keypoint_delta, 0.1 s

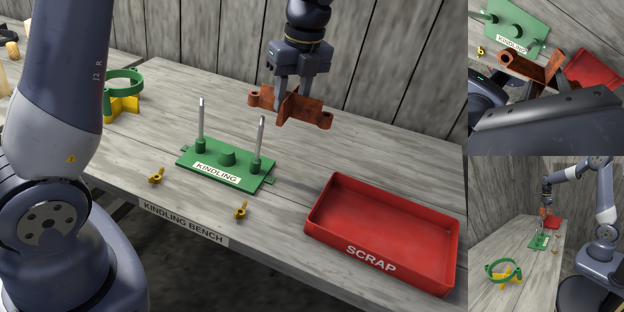R 137 324 615, 0 100 1, 95 0 32, 37. Base. Camera 1322, 5 60 80, 100 -8 0

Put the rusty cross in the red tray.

R544519473535500511465500488 B500500500
